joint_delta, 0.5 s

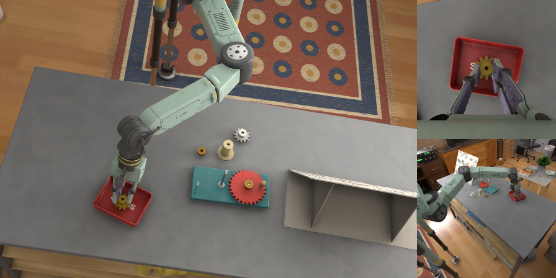R joints -38 99 95 80 94 71 -42, 911 -23 41, 36 -1 -93, -3 -100 0, 24. Torso joints 618. Base. Camera 1463 173 1461, -50 0 -87, -23 96 13

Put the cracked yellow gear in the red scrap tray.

R500498501500501498500513 B500500500
